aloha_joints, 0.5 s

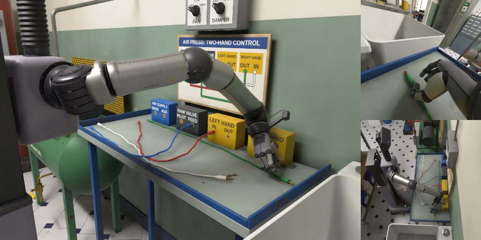R joints 111 39 18 60 105 86 3, 465 -501 27, 12 -50 -86, -97 -24 0, 12, tips 14 22 91, 15 54 92, 6 37 62, -8 34 55. Torso joints 699. Base. Camera -270 -772 386, 73 63 -27, 66 -75 1
[1.929, 0.678, 0.306, 1.055, 1.837, 1.507, 0.049, 0.14, 0.014, 0.022, 0.091, 0.015, 0.054, 0.092, 0.006, 0.037, 0.062, -0.008, 0.034, 0.055, 0.699, 0.000, 0.000, 0.000]

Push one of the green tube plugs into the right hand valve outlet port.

[1.909, 0.672, 0.316, 1.024, 1.853, 1.516, 0.052, 0.10, 0.014, 0.025, 0.090, 0.014, 0.054, 0.092, 0.006, 0.036, 0.063, -0.008, 0.034, 0.055, 0.699, 0.000, 0.000, 0.000]
